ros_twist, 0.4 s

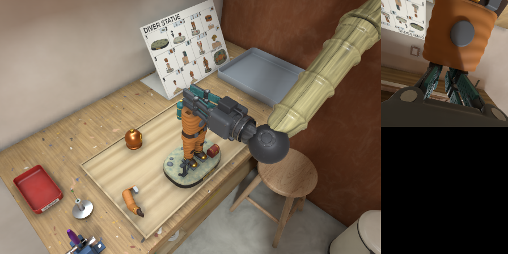R 733 -76 283, 100 1 -3, -1 100 2, 15. Base. Camera 373 309 725, 47 -50 -73, -71 -71 3

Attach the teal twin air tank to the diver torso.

twist: {linear: {x: 0.000, y: -0.001, z: 0.000}, angular: {x: 0.00, y: 0.00, z: 0.00}}
gripper: {position: 0.028}
cmd_vel: {linear: {x: 0.000, y: 0.000}, angular: {z: 0.000}}
